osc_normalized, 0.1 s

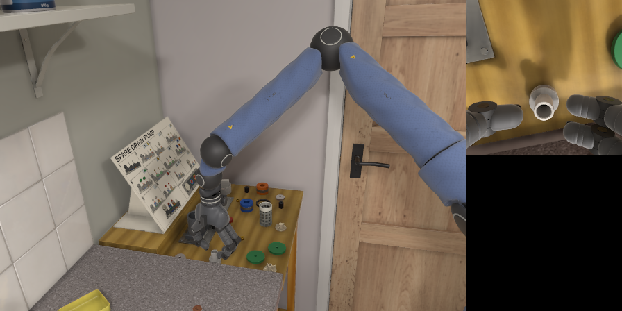R 655 -608 42, 0 1 -100, -77 64 0, 41, tips 0 -33 159, 15 31 160, -15 31 160. Base. Camera 701 365 795, -11 -91 -40, -99 14 -4

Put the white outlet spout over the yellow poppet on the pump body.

[-0.005, 0.003, -0.056, 0.000, 0.000, 0.000, 0.46, 0.000, 0.000, 0.000, 0.000, 0.000, 0.000, 0.000, 0.000, 0.000, 0.000, 0.000, 0.000]
